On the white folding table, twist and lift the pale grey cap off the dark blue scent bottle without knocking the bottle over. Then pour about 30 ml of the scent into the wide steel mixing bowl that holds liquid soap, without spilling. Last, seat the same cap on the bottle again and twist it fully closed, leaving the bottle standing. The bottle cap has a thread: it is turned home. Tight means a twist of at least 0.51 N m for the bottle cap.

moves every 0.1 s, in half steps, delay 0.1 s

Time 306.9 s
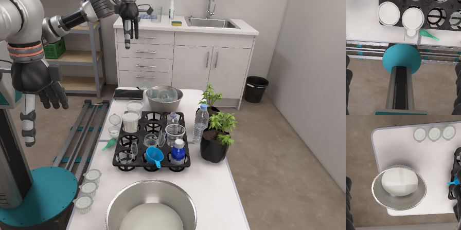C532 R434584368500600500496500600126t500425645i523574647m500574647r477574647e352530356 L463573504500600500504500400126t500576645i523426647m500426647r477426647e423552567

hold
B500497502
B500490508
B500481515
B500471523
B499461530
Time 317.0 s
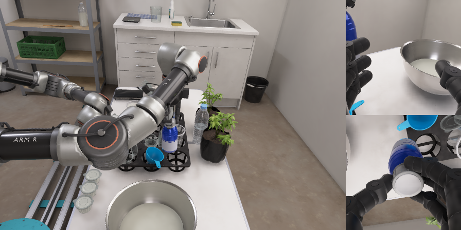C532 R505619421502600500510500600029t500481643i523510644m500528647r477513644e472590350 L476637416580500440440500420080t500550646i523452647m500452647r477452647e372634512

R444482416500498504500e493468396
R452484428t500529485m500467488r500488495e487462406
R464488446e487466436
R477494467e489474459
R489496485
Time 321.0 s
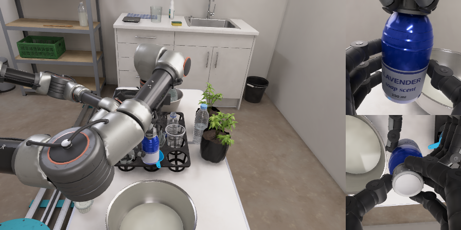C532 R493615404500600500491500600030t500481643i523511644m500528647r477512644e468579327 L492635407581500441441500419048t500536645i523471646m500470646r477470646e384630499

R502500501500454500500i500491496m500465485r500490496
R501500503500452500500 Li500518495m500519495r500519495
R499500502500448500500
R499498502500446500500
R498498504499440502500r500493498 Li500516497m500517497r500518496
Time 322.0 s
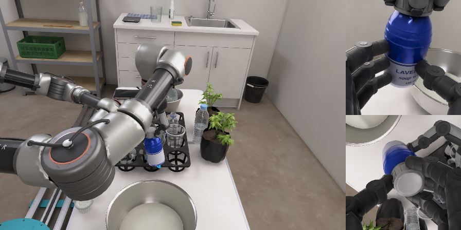C532 R494615404501600499414501552029t500482643i523512645m500528648r477508644e468580329 L491635408581500441441500419029t500523642i523476645m500476646r477479644e383631499

Lt500477491
Lt500478492i500514497m500514496r500510498
Rt500526488m500464484r500496498 L500500500500500500500t500485495m500511497
Lt500491498i500511498m500507499r500499502
Lt500496499i500509498m500505499r500496502
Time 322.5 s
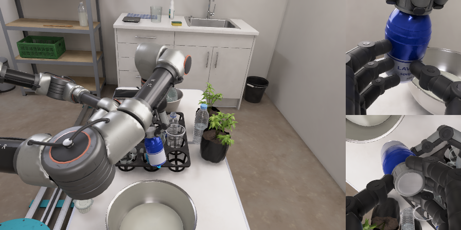C532 R494615404502600499414502550029t500482642i523512644m500529648r477509644e468579329 L490635408581500441441499419017t500516641i523478646m500482645r477490643e382632500

Lt500500501i500506499m500502500r500494502
Lt500503501i500504499m500501500r500493502
Lt500506502i500500499m500496501r500491502
Lt500515503i500490501m500486502r500484503
Lt500521503i500482501m500479502r500478502
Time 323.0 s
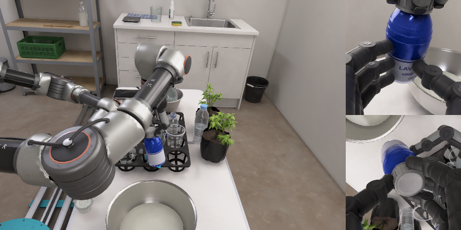C532 R494615404502600499413502550029t500482642i523511644m500529648r477509644e468579329 L490635408581500441441500419025t500522643i523478646m500479646r477479646e383631500

R497500503503500503500t500525489m500463483 Lt500522503i500480501m500480501r500480501
Lt500522502i500487500
Rr500497499 Lt500516499r500494499
Lt500506499
R500500500t500528487i500491496m500465484r500499500 L500500500t500499500
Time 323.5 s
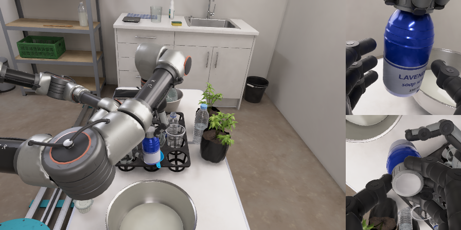C532 R494615404500600500413500550029t500481644i523510644m500527647r477508643e468580329 L491635408581500441441500419069t500547645i523459647m500460647r477460647e383631500

hold
hold
R500500500500512500500 Lt500498500
R500500500500526500500
R498498499500544500500
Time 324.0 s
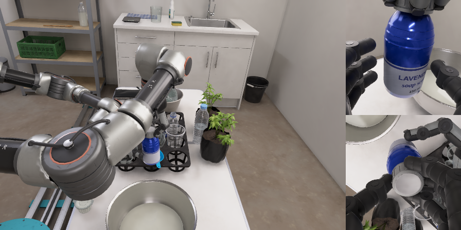C532 R494615404500600500418500558029t500481644i523510644m500528647r477508644e468580329 L491635408581500441441500419066t500543645i523459647m500459647r477459646e383631499

R499498497500560500500
R499498497500574500500
R496500498500584500500
R496500498500584500500
R496500498500576500500
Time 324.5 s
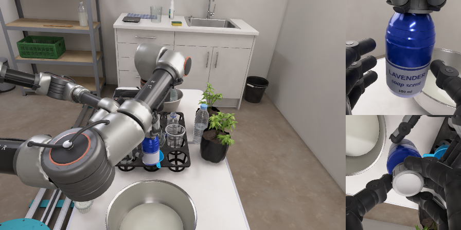C532 R493615404500600500475500597029t500481644i523510644m500528647r477508644e468580328 L491635408581500441441500419066t500543645i523459647m500459647r477459646e383631499

R497498501500558500500e497486497
R497498501500542500500e496480494
R500498500500524500500
R500500500
hold
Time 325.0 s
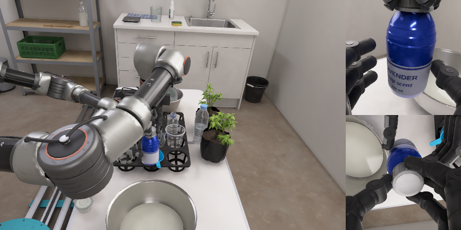C532 R493615404500600500509500600029t500481644i523510644m500528647r477508644e468577328 L491635408581500441441500419066t500543645i523459647m500459647r477459646e383630499

hold
hold
R498498499502500501500 L502498496t500498500i500501500m500501500r500501500
R500500500504500500500 L506498492500502500500t500494500i500503500m500503500r500503500
R501500498506500500500 L506498490t500497500i500501500m500501500r500501500
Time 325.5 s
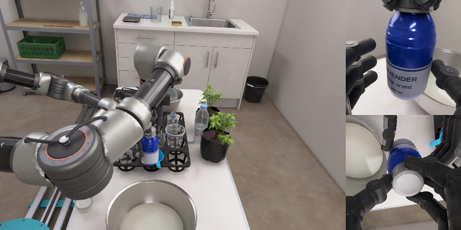C532 R493615404500600501509499600029t500481644i523510644m500528647r477508644e468578327 L492635407580500441441500420064t500542645i523460647m500460647r477460646e384629499

R501500498506500500500 L506498492t500492499i500504499m500504499r500504499
R501500498506500500500 L504498495t500501500i500500499m500500499r500499500
R500498500504500500500 L503498497i500499500m500499500r500499500
L501500498
hold
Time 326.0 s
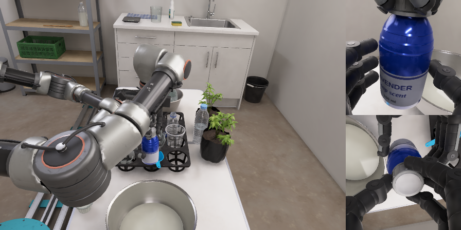C532 R493615404500600505509495599029t500481644i523510644m500528647r477508644e467579325 L493635405580500440440500420061t500540645i523461646m500461647r477461646e385629497

R500500500 L500500500
hold
Lt500498500i500503500m500503500r500503500
L497500503t500496500i500502500m500502500r500502500
L496500505t500489499i500506500m500506500r500506500
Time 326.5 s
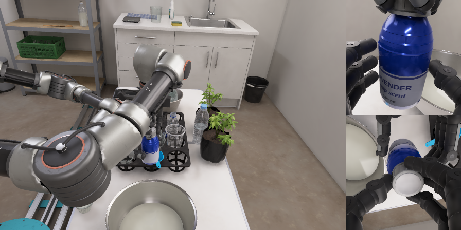C532 R493615404500600505509495599029t500481644i523510644m500528647r477508644e467579325 L492635405580500440440500420060t500539645i523462647m500462647r477462646e385629498

Rt500527488m500464483r500499500 Lt500496500i500504500m500504500r500504500
Lt500495500i500505500m500505500r500505500
Lt500502500i500505500m500505500r500500501
Lt500501500i500505500m500505500r500499500
L499500502t500497500i500501500m500501500r500501500
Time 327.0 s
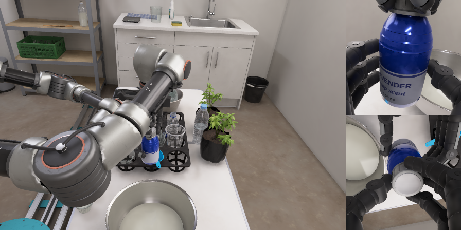C532 R493615404500600505509495599029t500480644i523510644m500527647r477508644e467579325 L492635406580500440440500420053t500537645i523467647m500467647r477464647e385629498

Lt500481496i500507498m500507498r500509498
Lt500468490i500514497m500514497r500517497
Lt500462485i500519495m500520495r500520496
Li500519495r500520496
Lt500463485i500521495m500522495r500521495
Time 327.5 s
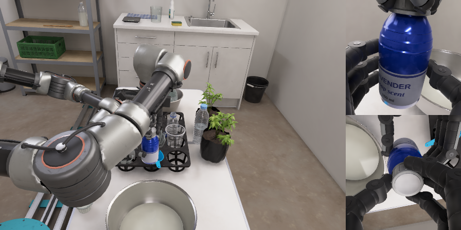C532 R493615404500600506509494599029t500481644i523510644m500527647r477508644e467579325 L492635406580500440440500420048t500533644i523468646m500467647r477466646e385629498

Lt500464485
hold
R500498500500498500500
R501498498500486500500
R501500498501474498500
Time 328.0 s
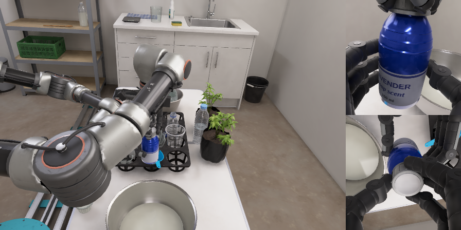C532 R493615404499600506505494600029t500480644i523510644m500527647r477508644e467579325 L492635406580500441441500420048t500533644i523468646m500467647r477466646e385629498

R500500500501468498500t500528487r500501501
R500498500500466500500
R500498500500466500500i500489495r500503501
R501500498499466497500
R501500498499468497500e498492499
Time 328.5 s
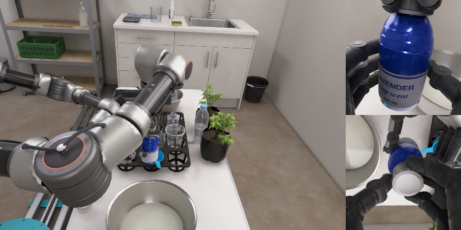C532 R493615404499600506477494597029t500481644i523512644m500528647r477506644e467579325 L492635406582500442442500418047t500533645i523470646m500469646r477467645e384631497

R500500500500472500500
R500498500500480500500 Li500517496m500519495r500519496
hold
hold
R498498499500512500500 Lt500470490i500513498m500514498r500514498
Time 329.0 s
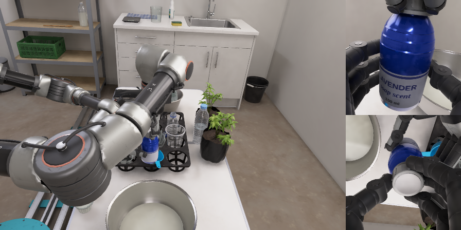C532 R493615404498600506467494594029t500481644i523512644m500528647r477506644e467579325 L493635406582500443443500418047t500534645i523470645m500469646r477468645e384633497

R496498498500528500500 Lt500489498i500504500m500505500r500505500
R496498498497530501500 Lt500501500i500499500m500499500r500499500
R498498499497528501500 Lt500502500i500499500m500499500r500499500
R500500500499526502500 Lt500502500i500498500m500498500r500498500
R500500500500522500500 Lt500502500i500498500m500498500r500498500
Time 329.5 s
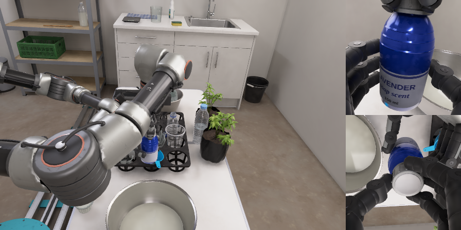C532 R493615404498600505495494600029t500481644i523510643m500528647r477509644e467578325 L492635406581500441441500419052t500537645i523468646m500467646r477466646e384630498

R498500499500522500500 Lt500503500i500496500m500496500r500496500
R498498499499520502500 L497500501t500503500m500497500
R500498500499516502500 Li500497500m500497500r500499500
R499500502500512500500i500491497 L497500501i500498500r500499500
Li500498501r500499501
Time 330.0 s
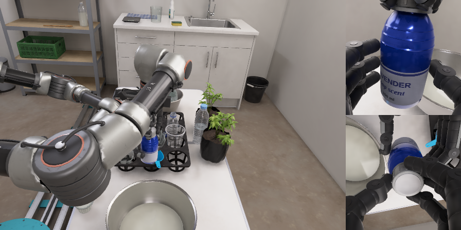C532 R493615404499600505512495599029t500481644i523510643m500528647r477509644e467578325 L492635406580500440440500420058t500540645i523464646m500463646r477463646e384629499

hold
Lm500499501
hold
hold
R500498500498500499500
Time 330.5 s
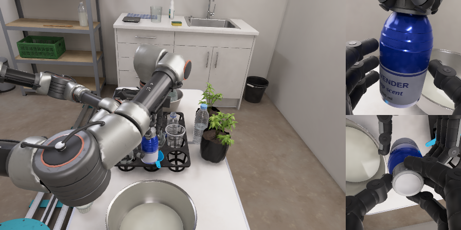C532 R492615404499600505512495599029t500481644i523510644m500528647r477509644e467578325 L492635406580500440440500420060t500540645i523462647m500462647r477462647e384629499

R500498500496500498500 L500500500
R500500500494500498500
R500500500
R500498500498500499500
hold
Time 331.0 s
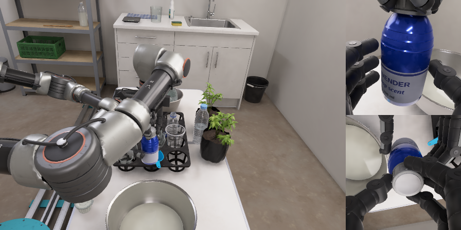C532 R493615404500600502512498599029t500481644i523510644m500528647r477509644e467578326 L492635406580500440440500420060t500540645i523462647m500462647r477462647e384629499

hold
Lt500497500i500503500m500503500r500503500
Lt500495500i500505500m500505500r500505500
L498500499i500505500m500505500r500505500
Lt500495500i500505500m500506500r500505500
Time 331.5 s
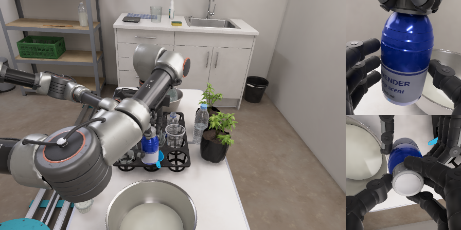C532 R493615404500600502512498599029t500481644i523510644m500528647r477509644e467578326 L491635406580500440440500420054t500537645i523466647m500466647r477465647e384630499

Lt500499500i500506500m500506500r500505500
Li500501500m500501500r500501500
Lt500485497i500507498m500507498r500506499
Lt500470491i500513496m500513496r500513497
Lt500461484i500519494m500520494r500519495
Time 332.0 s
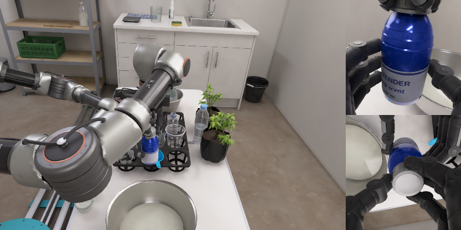C532 R493615404500600502512498599029t500481644i523510644m500528647r477508644e467578326 L491635406580500440440500420049t500535645i523468647m500468647r477467647e384630499

Lt500463485i500519495r500519495
Lt500463485i500521495m500521495r500521495
L499500502
hold
hold
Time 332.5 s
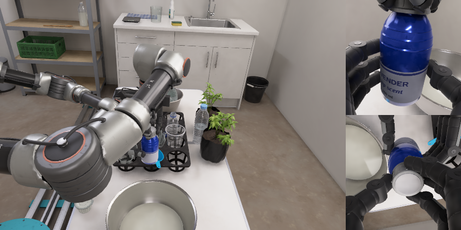C532 R493615404500600502512498599029t500481644i523510644m500528647r477508644e467578326 L491635406580500441441500420048t500534644i523469646m500468647r477468646e384630499

R500500500498484499500
R501500498501468498500
R503500499501460498500
R503500499500458500500
R500500500500458500500i500488494r500504501
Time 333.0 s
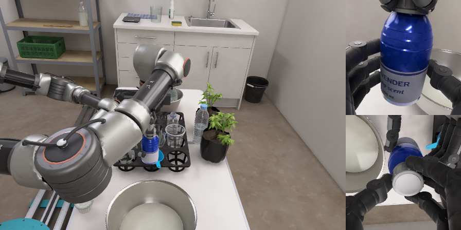C532 R493615404500600503487497599029t500481644i523512644m500528647r477506644e468578326 L492635407581500442442500419048t500534645i523469646m500468646r477468646e384632498

R500500500499458497500
R500500500499464497500
R500500500500472500500
R500500500500482500500i500490496r500502501
hold
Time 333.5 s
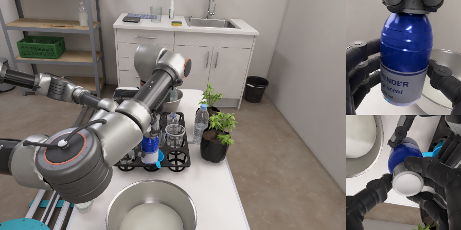C532 R493615404500600503462497592029t500481644i523510643m500528646r477509644e468578326 L492635406581500441441500419048t500534644i523469647m500468647r477468646e384631498

hold
R500498500500468500500
R502498501500436500500
R504498502501414498500
R504498502501400498500e500498500
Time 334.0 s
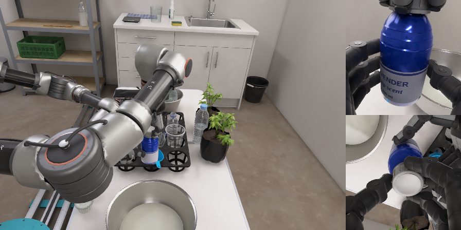C532 R494615404499600503427497569029t500481644i523510643m500528646r477509645e468579327 L491635406580500441441500420048t500534644i523469647m500468647r477468646e384630499

R501500503501396498500
R500500504501394498500
R500500504501394498500
R500498504501394498500
R498498504501394498500
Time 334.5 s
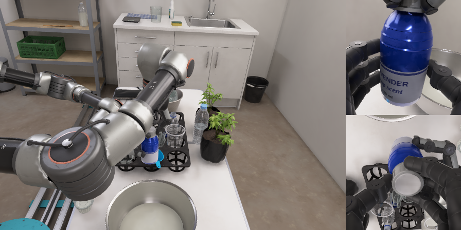C532 R494615405498600503403498476029t500481644i523510643m500528646r477509645e468580329 L491635406580500440440500420048t500534644i523469647m500468647r477468646e384629499

R498498504502394496500i500492496r500501500
R497498503503394497500e499494502
R497498503501394498500
R497498501501394498500
R496498500501394498500
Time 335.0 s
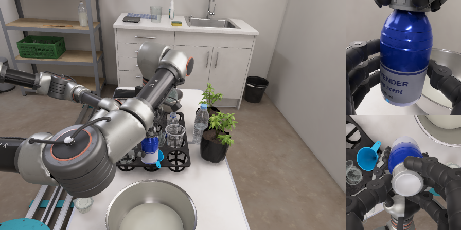C532 R493614406497600501469500405029t500481644i523510643m500528646r477508644e469579330 L491635406580500441441500420048t500534644i523469647m500468647r477468646e384630499

R496498500503396499500
R496498500503396499500
R494500498501394498500
R494498498501394498500e497486492
R497498497501394498500e495476491
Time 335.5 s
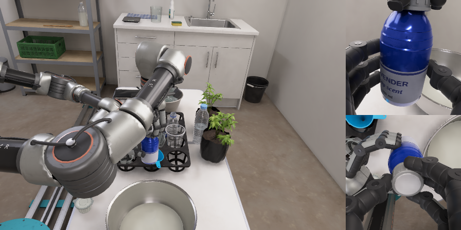C532 R492614406498600500563501423029t500481644i523510643m500528646r477508644e469579330 L491635406580500440440500420048t500534644i523469647m500468647r477468646e384630499

R497498497503394499500
R498498495503394499500
R500498496501394498500
R500500496501394498500
R500498496501396498500
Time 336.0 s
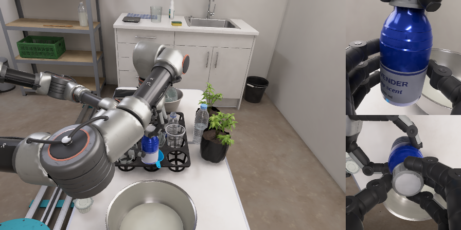C532 R492614405500600500599500513029t500481644i523510643m500528646r477508644e468579328 L491635406580500440440500420048t500533644i523468647m500468647r477467647e384630499

R500498496500408500500
R502496496500420500500
R503494497501436498500t500528486i500493498
R501494498501454498500e499492497
R498496499500476500500
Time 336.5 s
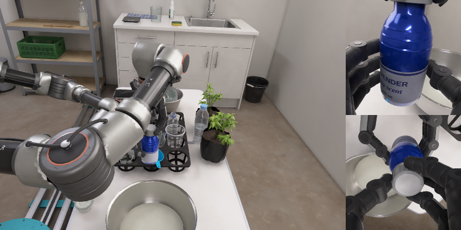C532 R492613404501600501568499573029t500481644i523510644m500528646r477509644e468579327 L491635406580500440440500420048t500533644i523468647m500468647r477467647e384629499

R500498500
hold
hold
R500492500
R498482499
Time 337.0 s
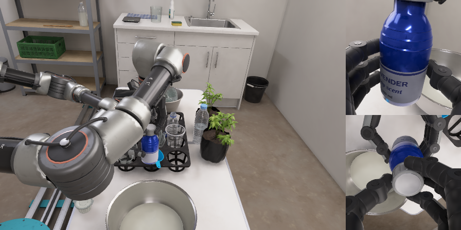C532 R492612404500600501566499575029t500481644i523510644m500528646r477508644e468578328 L491635406580500440440500420048t500533644i523468647m500468647r477467647e384629499

R498472499
R500466500e498478506 L501500498501500498500
R500472500e496470505 L505500493507500494500
R500480500e496478500 L509500489513500490500t500464486m500522494r500522494
R500488500e498492499 L516500483521500485500
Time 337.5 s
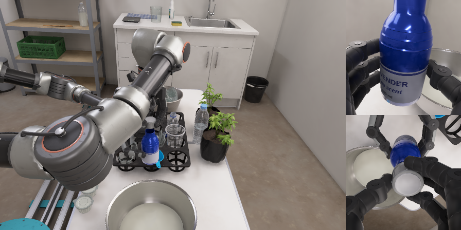C532 R492605404500600501566499575029t500481644i523510644m500528646r477508644e467573328 L492635405580500440440506420048t500533644i523468647m500468647r477467647e385629497

Re500498500 L521500476530500480500
L524500469537500474500
L524500469541500469500
L523500470544500466500
L521500474547500465500e515492463
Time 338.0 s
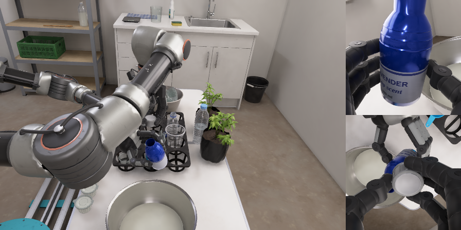C532 R492604404500600501566499575029t500481644i523510644m500528646r477508644e467572328 L499635397580499440448548430048t500533644i523468647m500468647r477467647e391625489

L519500475549498466500e516492467
L518498482546498467500e511492472
L513496484543500468500e510490476
L509498489541500469500e509490482
L507500492537500472500
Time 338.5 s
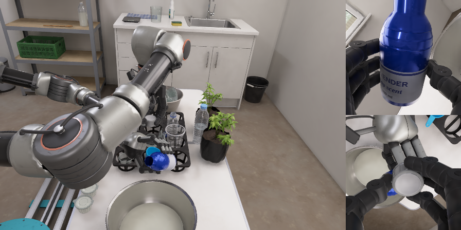C532 R492604404500600501566499575029t500481644i523510644m500528646r477508644e467572328 L503635392580500440469586459048t500533644i523468647m500468647r477467647e394622481

L505500493534500475500
L502500496531500478500
L501500498525500480500
Ri500492497r500502501 L501500498522500483500
L500500500519500486500
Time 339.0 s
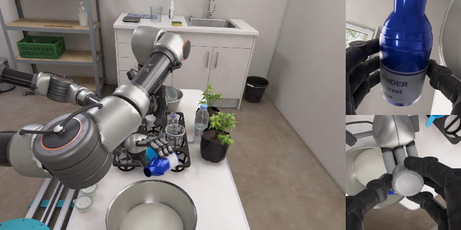C532 R492604404500600501566499575029t500481644i523510644m500528646r477509644e467573328 L504635391580500440488598484048t500533644i523468647m500468647r477467647e394622480

L500500500515500489500
L500500500513500490500
L500498500512500492500
L500500500511500494500
L500500500509500493500
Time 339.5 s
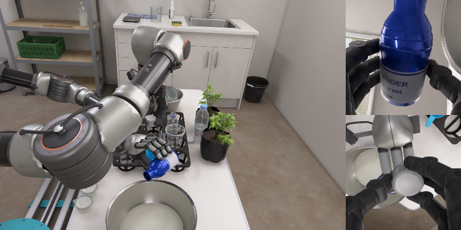C532 R492604404500600501566499575029t500481644i523510644m500528646r477509644e467573328 L504635391580500440498600497048t500533644i523468647m500468647r477467647e394621480

L500500500507500494500
L500500500506500496500
L500500500505500498500
L500500500503500497500
hold
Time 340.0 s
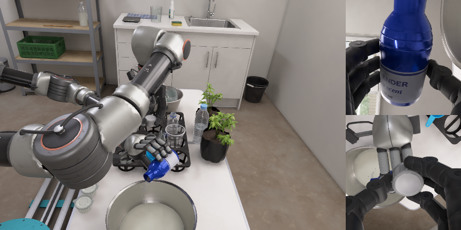C532 R492605404500600501566499575029t500481644i523510644m500528646r477509644e467573328 L504635391580500440502600503048t500533644i523468647m500468647r477467647e394621480

hold
hold
hold
hold
hold
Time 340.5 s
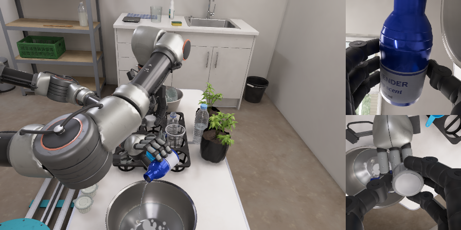C532 R492604404500600501566499575029t500481644i523510644m500528646r477509644e467573328 L504635391580500440502600503048t500533644i523468647m500468647r477467647e394622480

hold
hold
hold
hold
hold
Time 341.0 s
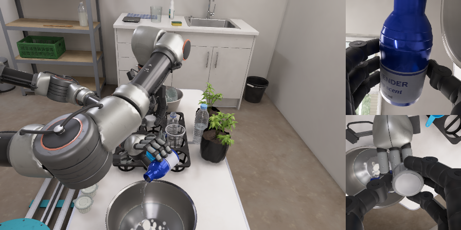C532 R492605404500600501566499575029t500481644i523510644m500528646r477509644e467573328 L504635391580500440502600503048t500533644i523468647m500468647r477467647e394622480

hold
hold
hold
L499500502497500503500
L499500502493500506500
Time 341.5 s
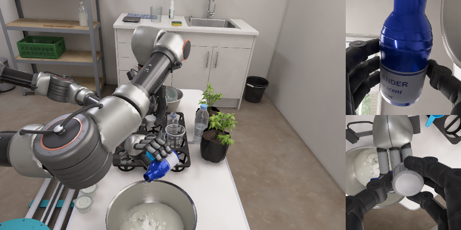C532 R492605404500600501566499575029t500481644i523510644m500528646r477509644e467573328 L504635391580500440501600501048t500533644i523468647m500468647r477467647e394622480

L500498500485500511500
L500498500476500516500
L500500500467500523500
L500500500459500531500
L498500499453500537500
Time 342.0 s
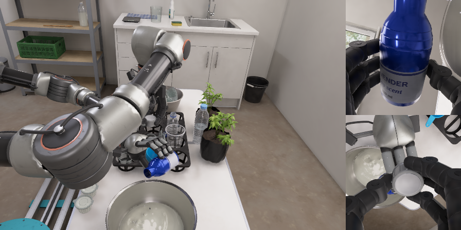C532 R492605404500600501566499575029t500481644i523510644m500528646r477509644e467573328 L504635391580500440482595476048t500533644i523468647m500468647r477467647e394621480

L497500503447500539500
L494500510445500540500
L489500517444500542500
L482498523445500540500
L476498527445500538500
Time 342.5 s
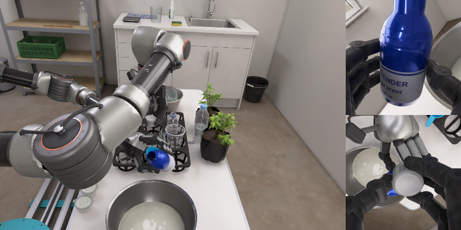C532 R492605404500600501566499575029t500481644i523510644m500528646r477509644e467573328 L501635395580500440451558435048t500533644i523468647m500468647r477467647e393623484

L471500534448500537500
L470498537453500535500
L470500535460500529500
L474500532467500523500
L479498526476500516500
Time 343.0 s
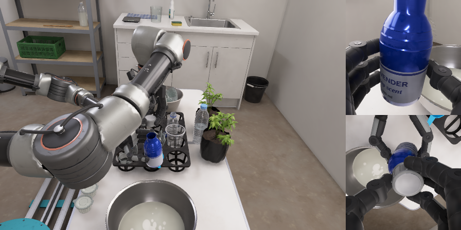C532 R492604404500600501566499575029t500481644i523510644m500528646r477509644e467573328 L493635404580501441441509420048t500533644i523468647m500468647r477467647e386630495

L484498517483502510500
L493500508491502505500
L499500502497500501500
hold
hold
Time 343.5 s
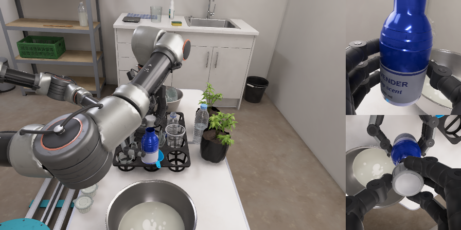C532 R492605404500600501566499575029t500481644i523510644m500528646r477509644e467573328 L491635406580500440440500420048t500533644i523468647m500468647r477467647e384630498

R496506498509500495500
R495512496515500489500
R495516491519500484500
R493518491522498483500
R493518491521500485500
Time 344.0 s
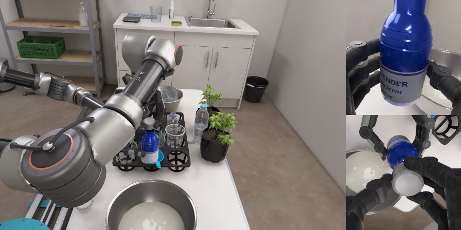C532 R491608403511598515565482574029t500481644i523510644m500528646r477509644e465577318 L491635406580500440440500420048t500533644i523468647m500468647r477467647e384630498

R494514493520500489500
R497508497512500492500
hold
L499500502
hold
